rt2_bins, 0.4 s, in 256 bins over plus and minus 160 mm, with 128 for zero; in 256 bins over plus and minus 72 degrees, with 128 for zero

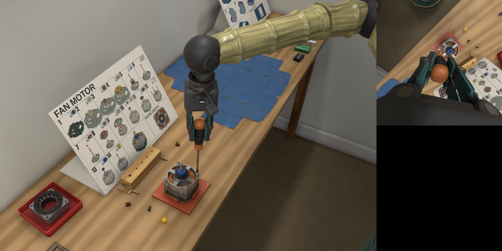R 605 -316 247, 1 1 -100, 85 53 1, 27. Camera 277 323 921, 36 -64 -68, -87 -50 0

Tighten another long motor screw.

0 128 127 136 128 128 98 254
